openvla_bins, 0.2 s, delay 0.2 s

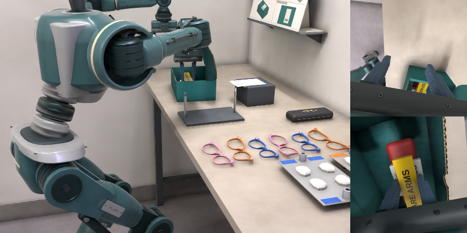R 52 -155 1577, 2 93 36, -100 5 -8, 33. L -46 -301 1714, 2 93 36, 100 -5 8, 69. Base. Camera 484, -1 -93 -36

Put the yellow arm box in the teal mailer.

129 129 118 128 128 128 63 128 128 128 128 128 128 159 128 128 128
